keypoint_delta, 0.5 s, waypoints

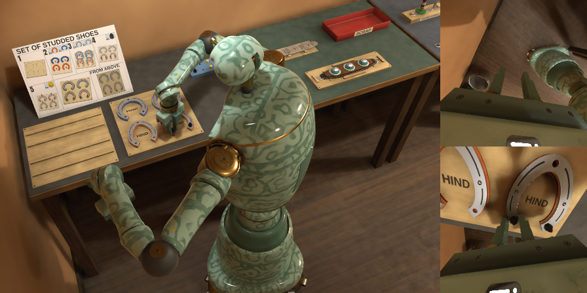R -208 1267 1154, -1 100 0, 65 1 76, 24. L -328 1178 692, 0 100 0, 70 -1 71, 35. Base. Camera 1303, -1 77 64, 100 1 0

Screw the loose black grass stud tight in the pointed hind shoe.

R500500502547500492452500504 L500500500500500500500500500 B500500500
